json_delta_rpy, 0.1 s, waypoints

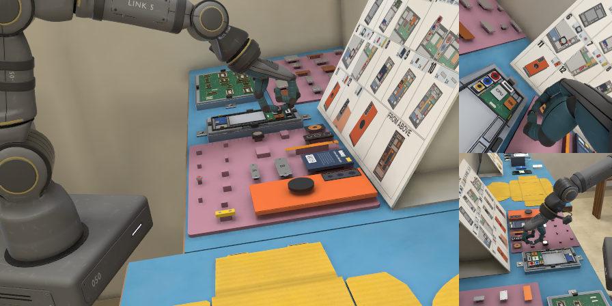R 462 232 40, 1 0 -100, 94 35 1, 0, tips 14 29 91, 16 47 92, 6 38 55. Base. Camera 667 -633 352, -32 86 -39, 95 28 -14

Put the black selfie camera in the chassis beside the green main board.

{"arm": {"position": {"x": 7.7, "y": 35.2, "z": -10.0}, "rotation": {"roll": 0.4, "pitch": -0.7, "yaw": 0.0}, "thumb": {"thumb_x": 1.2, "thumb_y": 4.6, "thumb_z": -2.0}, "index": {"index_x": 0.6, "index_y": -3.9, "index_z": -2.1}, "middle": {"middle_x": 0.0, "middle_y": -1.0, "middle_z": 0.8}}, "base": {"forward": 0.5, "left": 0.5, "turn_left": 0.0}}
